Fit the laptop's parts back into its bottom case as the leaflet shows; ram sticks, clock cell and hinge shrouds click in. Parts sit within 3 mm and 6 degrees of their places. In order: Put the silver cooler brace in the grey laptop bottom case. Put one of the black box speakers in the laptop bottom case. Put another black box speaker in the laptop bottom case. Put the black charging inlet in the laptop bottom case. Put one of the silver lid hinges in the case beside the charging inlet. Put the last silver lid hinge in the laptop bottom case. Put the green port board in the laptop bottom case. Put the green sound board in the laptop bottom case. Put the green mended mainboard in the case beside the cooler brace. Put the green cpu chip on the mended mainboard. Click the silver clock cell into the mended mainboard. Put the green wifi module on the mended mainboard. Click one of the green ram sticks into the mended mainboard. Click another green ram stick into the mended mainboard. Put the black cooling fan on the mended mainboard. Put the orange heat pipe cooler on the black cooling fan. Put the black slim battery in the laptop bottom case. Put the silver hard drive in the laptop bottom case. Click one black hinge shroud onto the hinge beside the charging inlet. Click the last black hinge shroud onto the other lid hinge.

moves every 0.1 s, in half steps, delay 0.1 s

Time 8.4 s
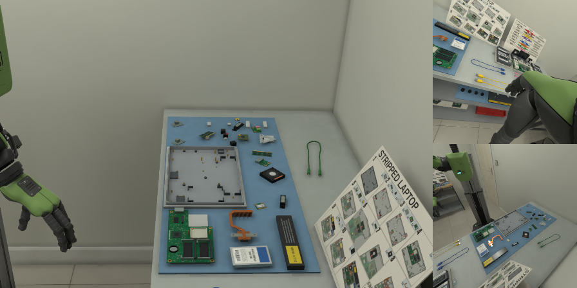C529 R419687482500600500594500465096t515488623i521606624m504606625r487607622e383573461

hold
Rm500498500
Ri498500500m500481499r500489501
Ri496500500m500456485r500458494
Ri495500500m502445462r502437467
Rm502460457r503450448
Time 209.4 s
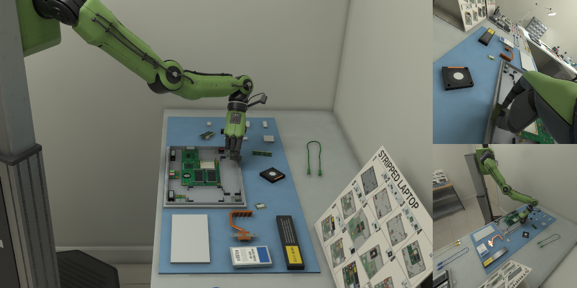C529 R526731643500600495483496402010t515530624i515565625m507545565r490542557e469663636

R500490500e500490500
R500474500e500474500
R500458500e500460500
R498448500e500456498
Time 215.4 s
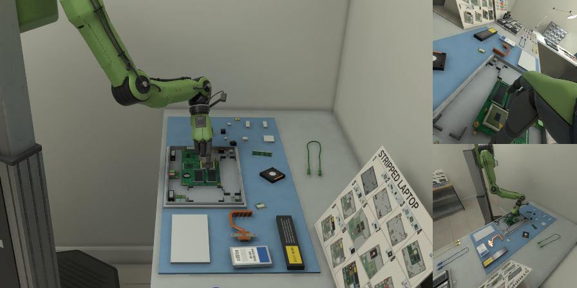C529 R502732638509600500504500400071t515488623i515605624m507543574r490540566e447662614

hold
hold
hold
B504500497
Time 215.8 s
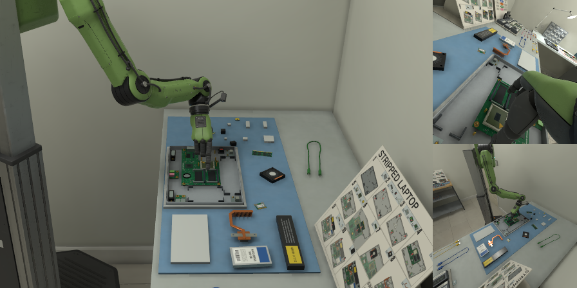C529 R502732638509600500504500400072t515488623i515606624m507543574r490540566e447662614

B516500489
B531500481
B538500480
B532500484
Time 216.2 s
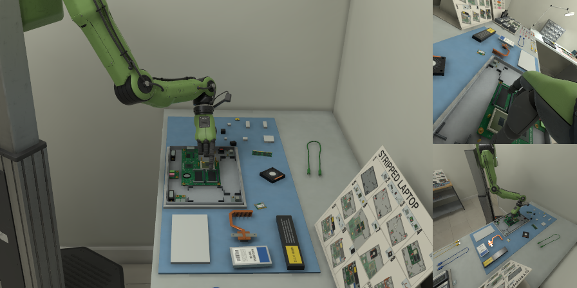C529 R506731638509600500499500400072t515488623i515606624m507543574r490540566e450662616

B518500491
hold
hold
hold
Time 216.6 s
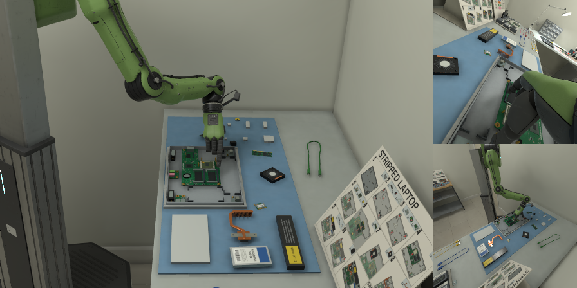C529 R510732642509600500497500400072t515488623i515606624m507543574r490540566e454662621

hold
hold
hold
hold
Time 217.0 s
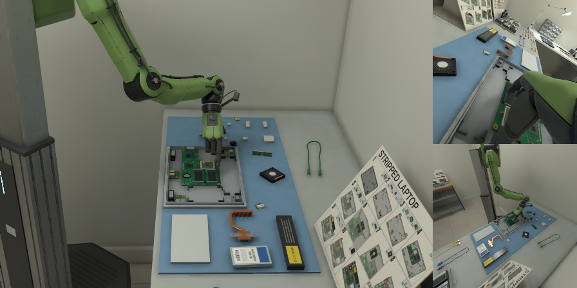C529 R511732642509600499497500400072t515488623i515606624m507543574r490540566e454662621

hold
hold
hold
R507500516504488504500t500511502i500494502
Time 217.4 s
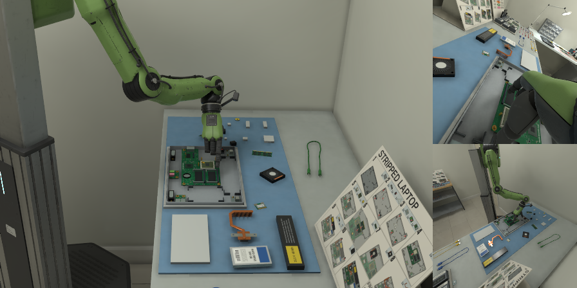C529 R511732641509600500497500400072t515488623i515606624m507543574r490540566e454662621

R512498533508476510500t500516501i500488502
R519496553511462515500t500515498i500488501
R525496567513452517500t500510494i500489497
R528496575515444517500t500510487i500490490
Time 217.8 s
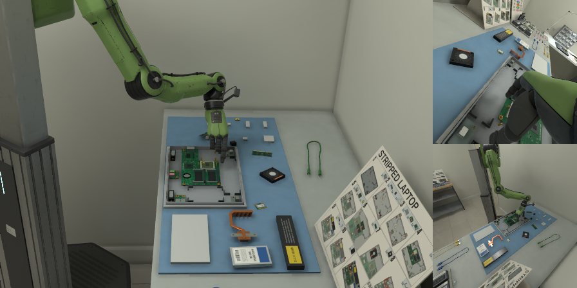C529 R514731651498600508522508403046t516506622i515591625m507543574r490540566e456662625

R528496579515442515500t501510485i501487483
R526494579513440511500t501512488i501489485
R526492579514438509500t501512494i501490492
R524494581512438507500t500505499i500501500
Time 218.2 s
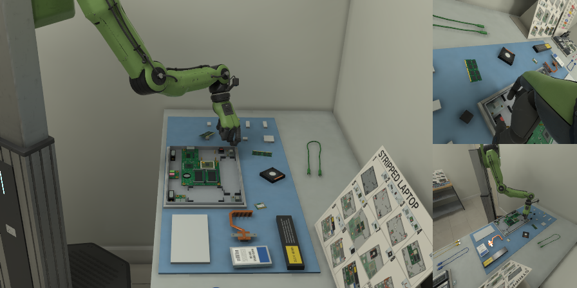C529 R519730666485598514555519419027t517518607i516576608m507543574r490540566e458662630

R524494581510438504500t500502499i501497499m500500499r500501499
R522492581510438500500t500499500i501496500m499500500r500501500
R522490581508436496500t500501499
R520490581506436494500t500502500i500496500m500500501r500500501
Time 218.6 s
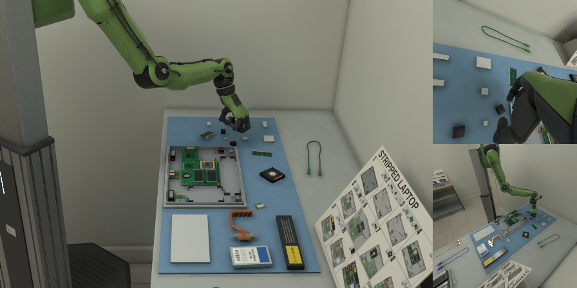C529 R523729683477597512585526453021t517522607i517572608m506543574r490541566e459660638

R520488581506438492500t500501499i500499499r500499500
R518490581505438488500t500503499i500497498m500500498r500500498
R518490581503438486500t500499500i500499500m500501500r500499500
R518488581503438482500t500501500i500497500m500500499r500500499
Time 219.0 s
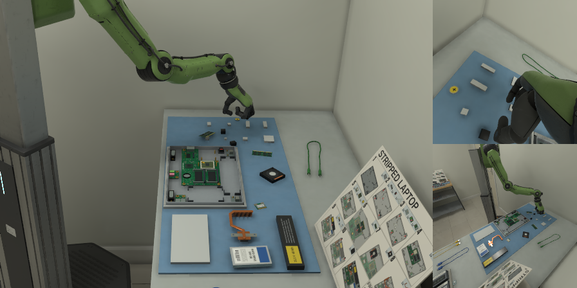C529 R528726702480598503598520503016t517524606i517568607m506543573r490540565e461658649

R516486581503440480500i500501501m500500501r500500501
R512486575501444478500t500502500i500499500
R511488569499450478500t501500501i500501501
R509490555499462480500
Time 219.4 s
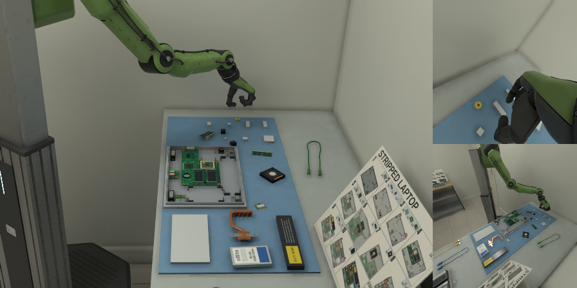C529 R531723718495600498590505542016t517525606i517568607m506543574r490540566e461655657

R506492538499474486500i500501500
R503496520500486492500
hold
R498500500
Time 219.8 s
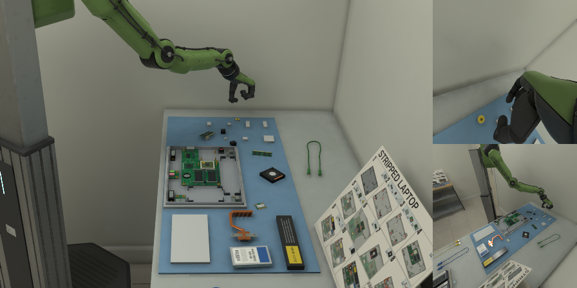C529 R532723723502600498584499554016t518525607i517569608m506543574r490540566e461654660

hold
hold
R500510500e500510500
R500526500e500526500
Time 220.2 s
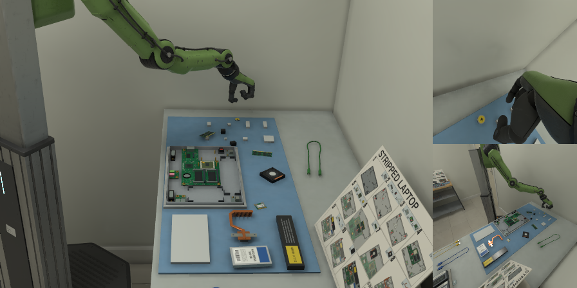C529 R532722723502600498585499553016t518525607i517569607m506543574r490540566e461654660

R500542500e500538502
R500550500e502540504
R500552502e502540504
R500542502e500544500
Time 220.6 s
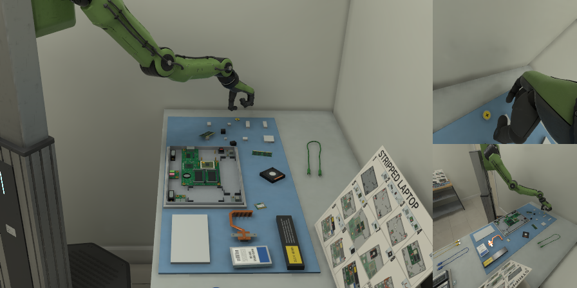C529 R532732723502600498585499553016t518525607i517569607m506543574r490540566e461661661

R500526502e498546494
hold
R500502498
hold
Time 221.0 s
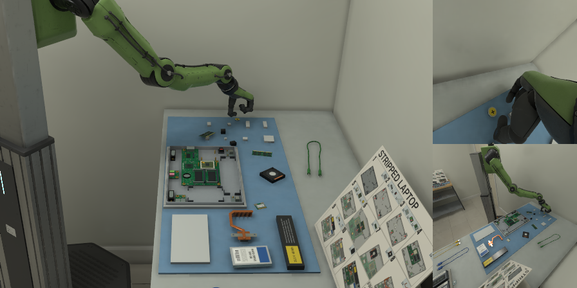C529 R532737724502600498585499553016t518525607i517569607m506543574r490540566e461669660

hold
hold
R496508508
R491518514502498502500
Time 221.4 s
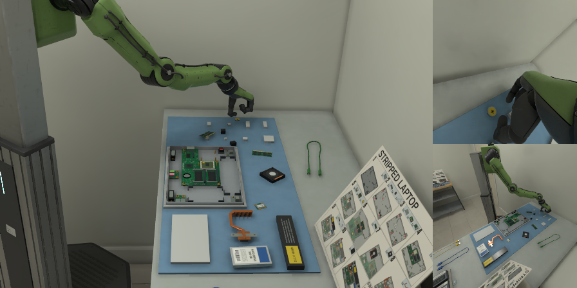C529 R532737723502600498585499553016t518525607i517569607m506543574r490540566e461668660

R489526515
R493528512502500502500
R496526504
R500518500
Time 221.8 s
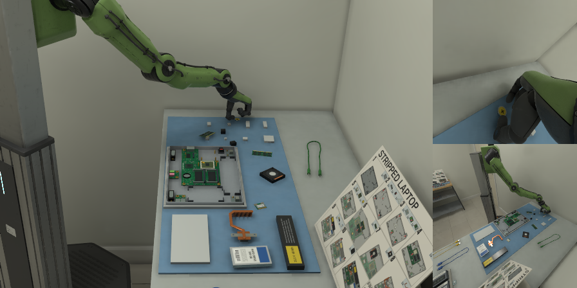C529 R530742726500600499584500554016t518525607i517569607m506543574r490540566e462666664

R500510498500500500500
R500502500
Rt499500500
hold
R500502500t500504500i500496501
Rt500511500i501490501
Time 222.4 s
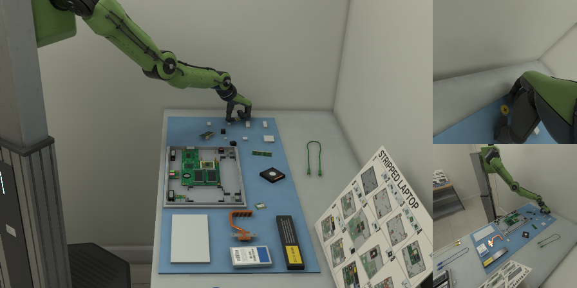C529 R530744726500600500584500554016t517525607i517569607m506543574r490540566e462665666

Rt500503499i500498499r500500499
Rt500503498i500497498m500500497r500500497
Rt500501498i500498498
Rm500500497r500500497
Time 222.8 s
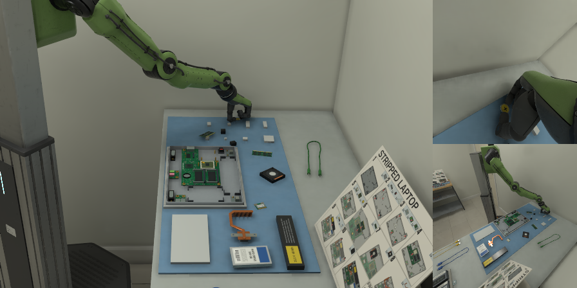C529 R530744726500600500584500554007t517531605i518564606m506544572r490540564e462665666

Ri500498500m500500497r500500497
Rt501502500i500498500m500500497
Rt501503500m500500497r500500497
R500496500i501497500m500500497
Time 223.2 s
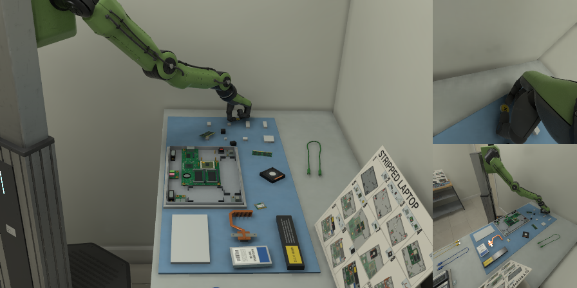C529 R530744726500600500584500554006t517532605i518562607m506544568r490540561e462665666

R500490500m500500497r500501498
R500480502t500503499m500501498
R500474500t500504499i500496499m500501498r500501499
R500470500498500500500r500501499
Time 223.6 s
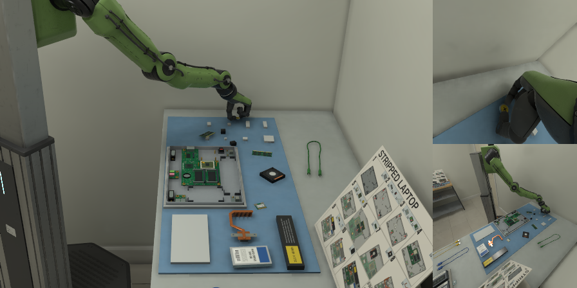C529 R530741726500600500584500554006t518532606i519562608m506544565r490541558e461667664

R500470500i500496498
R500482500
R498494500500500500500
hold
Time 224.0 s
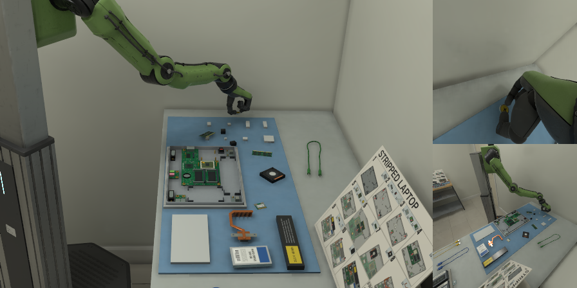C529 R531737726501600499584500554006t517532607i518562608m506545564r490542558e461668662

hold
R501498486502510504500
R502498468506522508500
R500496450510534510500
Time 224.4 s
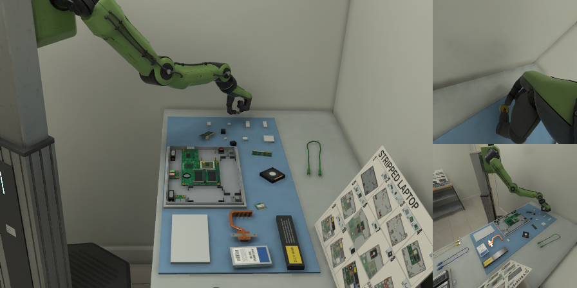C529 R531736724499600500587501550006t517532607i518562608m506545564r490542558e461669659

R497494440509542512500
R495490432509546512500
R491490429511548511500
R488492423512548509500
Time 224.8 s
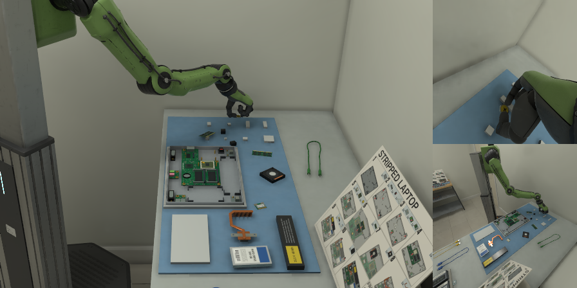C529 R530735713492599507597506525006t517532607i518562608m506545564r490542558e459673651

R482494415510548506500
R473494405510546504500
R465494398508544502500
R459496396506540500500
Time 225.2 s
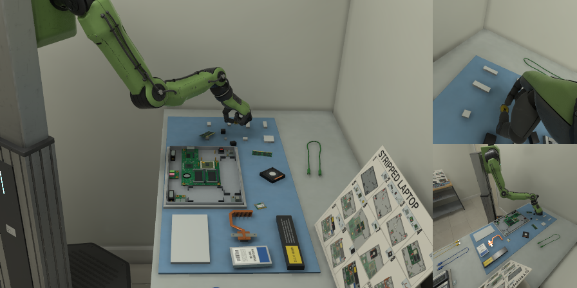C529 R526733696492598518599510492006t517532607i518562608m506545564r490542558e456677633

R455500400502536500500
R451502401498534502500
R449504403496530504500
R447506403494528504500
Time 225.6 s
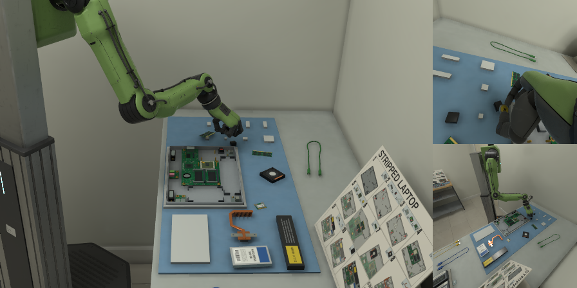C529 R517733674497597522593511465006t517532607i518562608m506545564r490542558e451677612

R445506405490528504500
R443506405488530505500
R442508407488532505500
R442510409488532503500
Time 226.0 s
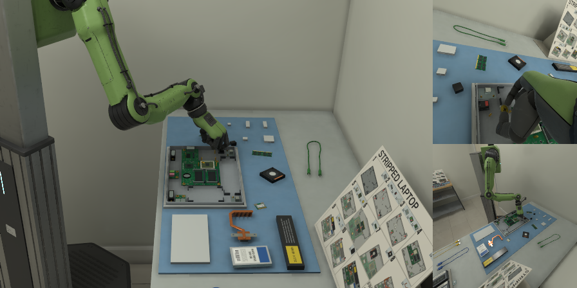C529 R506734653499599517583510445006t517532607i518562608m506545564r490542558e447672596

R440510409486534503500
R440510411486534503500
R444508417486534501500
R455506434488528501500
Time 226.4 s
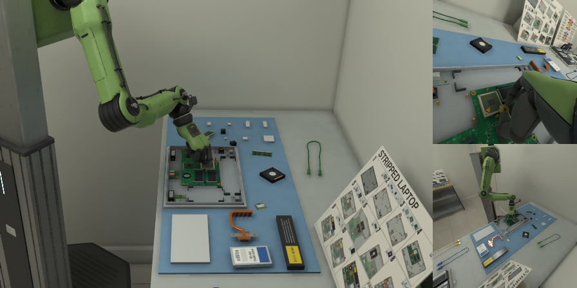C529 R492736631500600506565505424006t517532607i518562608m506545564r490542558e441667583

R468502452490520500500
R481502473494510500500
R491500488496504500500
hold
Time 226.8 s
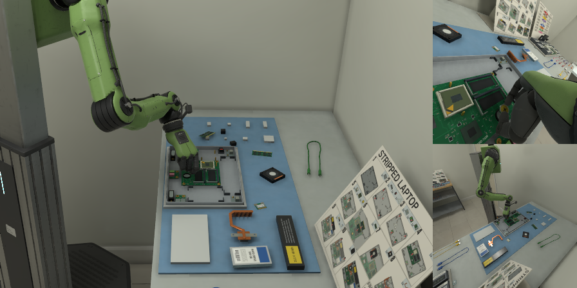C529 R487737622501600501555500416006t517532607i518562608m506545564r490542558e439665581

hold
R500502502500500500500
hold
hold
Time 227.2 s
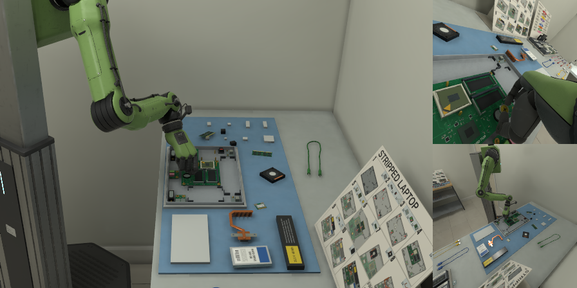C529 R486737622501600500554500416006t517532607i518562608m506545564r490542558e439665581

R498506502502500500500
R496512502504498502500
R496516500
R496516500502500502500
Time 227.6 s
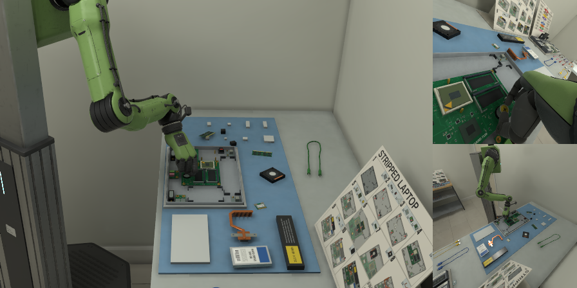C529 R486739622500600502555502417006t517532607i518562608m506545564r490542558e438666581

R498514500
R500510500
hold
hold
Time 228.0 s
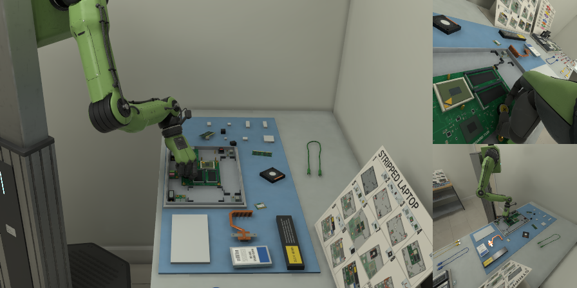C529 R486741622499600503555503416006t517532607i518562607m506545564r490542558e437666582

hold
R500500500500500500500t500503499i500498500
Rt500501500i500499500
Rt500498500i500502500
Rt500497500i500503500
